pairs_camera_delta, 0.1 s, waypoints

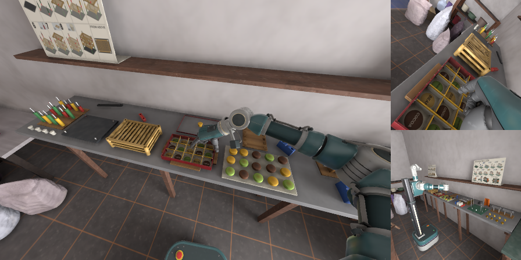R 40 80 594, -8 67 74, -98 -18 6, 72, tips 15 -12 123, 15 105 124, 6 44 75, -10 40 66, -21 39 59. Base. Head 9 46. Camera 542, 0 -70 -72

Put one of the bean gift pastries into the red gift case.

position x=+5 y=+1 z=-1 grip=-2 thumb thumb_x=+0 thumb_y=+4 thumb_z=+1 index index_x=+0 index_y=-4 index_z=+1 middle middle_x=+0 middle_y=+0 middle_z=+0 ring ring_x=+0 ring_y=+0 ring_z=+0 little little_x=+0 little_y=+0 little_z=+0 | base forward=+0 left=+0 turn_left=+0.0 | head pan=-0.7 tilt=-0.1
